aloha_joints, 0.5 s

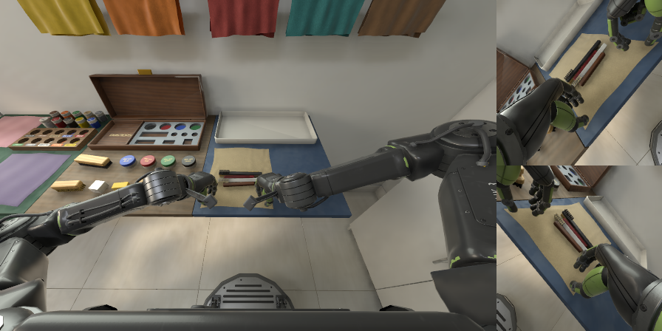R joints 93 34 -114 131 -143 68 -87, 387 -53 833, 0 1 -100, 94 34 0, 26, tips 15 26 125, 23 67 125, 6 67 125, -10 40 66, -21 39 60. L joints 46 51 -62 134 36 -79 53, 391 135 832, 0 0 -100, -94 35 1, 26, tips 15 -27 125, 21 -67 125, 4 -68 125, -12 -68 122, -28 -70 109. Torso joints 362. Base. Head 0 49. Camera 100 1 1328, 66 0 -75, 0 -100 0
[0.794, 0.896, -1.081, 2.339, 0.620, -1.379, 0.923, 0.27, 0.015, -0.027, 0.125, 0.021, -0.067, 0.125, 0.004, -0.068, 0.125, -0.012, -0.068, 0.122, -0.028, -0.070, 0.109, 1.618, 0.592, -1.992, 2.280, -2.499, 1.190, -1.524, 0.27, 0.015, 0.026, 0.125, 0.023, 0.067, 0.125, 0.006, 0.067, 0.125, -0.010, 0.040, 0.066, -0.021, 0.039, 0.060, 0.362, 0.000, 0.000, 0.000, 0.002, 0.850]

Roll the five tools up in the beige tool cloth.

[0.745, 0.892, -1.105, 2.311, 0.550, -1.329, 0.923, 0.27, 0.015, -0.026, 0.124, 0.021, -0.067, 0.125, 0.004, -0.068, 0.125, -0.012, -0.067, 0.122, -0.028, -0.069, 0.109, 1.575, 0.583, -2.013, 2.251, -2.553, 1.172, -1.521, 0.27, 0.015, 0.026, 0.125, 0.023, 0.067, 0.125, 0.006, 0.067, 0.125, -0.010, 0.040, 0.065, -0.021, 0.039, 0.060, 0.362, 0.000, 0.000, 0.000, 0.002, 0.850]
